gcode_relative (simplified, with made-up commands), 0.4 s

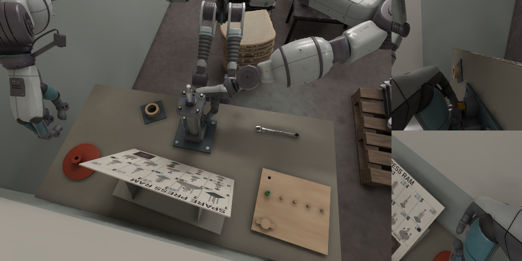R 870 -353 304, 0 0 -100, 100 8 0, 4, tips 24 41 134, 27 76 136, 9 55 92. L 667 -21 56, 72 -33 -60, 34 93 -10, 0, tips 25 -43 132, 27 -71 137, 9 -56 78. Base. Camera 1070 88 789, -42 -13 -90, -16 98 -6

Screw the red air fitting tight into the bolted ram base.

T1 G91 G1 X0.0 Y0.0 Z0.0 A0.0 B0.0 C0.0 S4.3
T2 G91 G1 X0.5 Y-1.9 Z-0.8 A0.0 B0.0 C0.0 S2.8
T2 M100 (thumb) -1.7 21.5 10.0
T2 M100 (index) -4.9 -21.3 14.3
